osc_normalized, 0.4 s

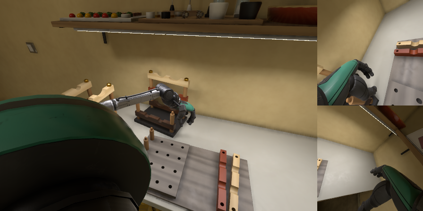R 464 -92 423, 0 0 -100, 100 0 0, 96, tips 15 -12 123, 21 106 124, 4 106 125, -13 107 122, -28 104 102. L 475 465 149, 3 0 -100, -99 13 -3, 29, tips 15 -24 124, 23 -67 125, 6 -68 126, -10 -40 63, -21 -39 57. Base. Head 56 33. Camera 58 74 617, 47 69 -55, 82 -57 -1

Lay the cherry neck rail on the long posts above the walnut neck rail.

[0.000, 0.000, 0.000, 0.000, 0.000, 0.000, -1.00, 0.000, 0.000, 0.000, 0.000, 0.000, 0.000, 0.000, 0.000, 0.000, 0.000, 0.000, 0.000, 0.000, 0.000, 0.000, -0.005, -0.514, -0.169, -0.003, -0.004, -0.450, 0.41, 0.000, 0.000, 0.000, 0.000, 0.000, 0.000, 0.000, 0.000, 0.000, 0.001, 0.001, 0.011, 0.000, 0.000, 0.000, 0.000, 0.000, 0.000, 0.000, 0.000]
